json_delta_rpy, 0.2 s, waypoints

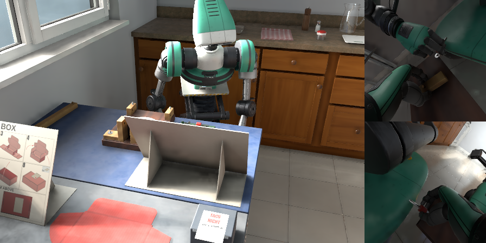R 261 -89 282, -19 -1 -98, -1 100 0, 14, tips 15 33 125, 24 62 125, 6 62 125, -10 43 56, -22 42 51. L 384 -30 274, 2 -5 -100, 31 95 -4, 20, tips 16 -30 124, 24 -65 125, 7 -65 125, -10 -42 56, -22 -42 51. Base. Camera 1994 -347 1542, -88 9 -46, 10 99 0

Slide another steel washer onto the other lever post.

{"right": {"position": {"x": 5.4, "y": 0.3, "z": 0.6}, "rotation": {"roll": 0.4, "pitch": -0.7, "yaw": 0.0}, "grip": 0.00, "thumb": {"thumb_x": 0.8, "thumb_y": 16.1, "thumb_z": -5.0}, "index": {"index_x": -1.7, "index_y": -8.9, "index_z": -2.6}, "middle": {"middle_x": -0.3, "middle_y": -8.2, "middle_z": -3.8}, "ring": {"ring_x": -0.2, "ring_y": -0.2, "ring_z": -0.1}, "little": {"little_x": 0.3, "little_y": 0.0, "little_z": -0.1}}, "left": {"position": {"x": 0.2, "y": -0.1, "z": 2.2}, "rotation": {"roll": -0.2, "pitch": 0.0, "yaw": 0.0}, "grip": 0.05, "thumb": {"thumb_x": 3.6, "thumb_y": -32.1, "thumb_z": -14.0}, "index": {"index_x": -2.1, "index_y": 16.1, "index_z": -5.7}, "middle": {"middle_x": -1.3, "middle_y": 17.2, "middle_z": -7.9}, "ring": {"ring_x": -0.1, "ring_y": -0.2, "ring_z": -0.3}, "little": {"little_x": 0.5, "little_y": 0.4, "little_z": 0.3}}, "base": {"forward": 0.1, "left": -0.1, "turn_left": 0.0}}
